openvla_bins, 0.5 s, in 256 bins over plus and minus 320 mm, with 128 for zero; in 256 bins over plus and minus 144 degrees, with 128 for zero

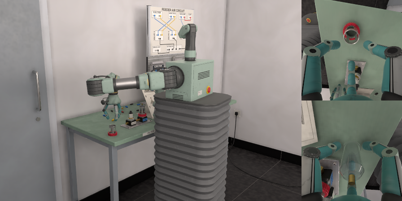R 61 131 2076, 0 97 23, 40 21 -89, 53, tips 0 -35 147, 30 17 147, -30 17 147. L -231 106 1806, 0 97 24, -99 -2 10, 58, tips 0 37 147, 32 -18 146, -32 -19 147. Base. Camera 632, 0 -97 -23

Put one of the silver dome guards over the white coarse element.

128 128 128 128 128 128 92 128 129 128 127 128 128 129 128 128 127 133 128 128 128 128 105 128 128 128 128 128 128 128 128 128 128 128 128
